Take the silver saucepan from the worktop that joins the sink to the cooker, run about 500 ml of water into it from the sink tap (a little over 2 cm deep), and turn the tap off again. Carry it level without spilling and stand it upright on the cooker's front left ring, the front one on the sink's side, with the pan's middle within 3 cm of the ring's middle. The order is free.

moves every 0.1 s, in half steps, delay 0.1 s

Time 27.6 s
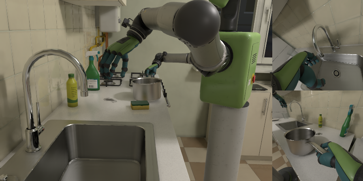C516 R531589640516579440408489461000t526578596i524585626m506540564r490538558l479538555e611550633 L481542448489599505578505563060t515491624i521416625m504415625r487415622l473413609e532499380

L482502537482512498500e468428551
L475502546478516498500e476394573
L468504557471520498500
L466508562471520496500
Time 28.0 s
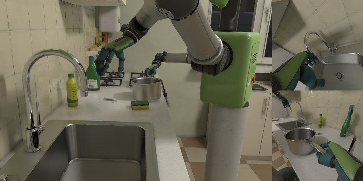C516 R531589640516579440408489461000t526578596i524585626m506540564r490538558l479538555e611550633 L476542458490599488585515551060t515491624i521416625m504415625r487415622l473413609e522485392

L466508562471520496500
L467506560471520498500
L471506554474520499500e462474585
L478504538480514499500e465496554
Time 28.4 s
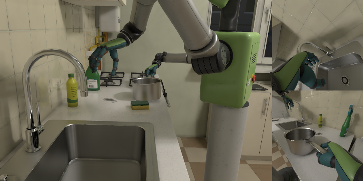C516 R531589640516579440408489461000t526578596i524585626m506540564r490538558l479538555e611550633 L469543470489594468591523534060t515491624i521416625m504415625r487415622l473413609e514468416

L484504525487508501500e474504533
L492502512494504500500e486504514
L499500503
hold
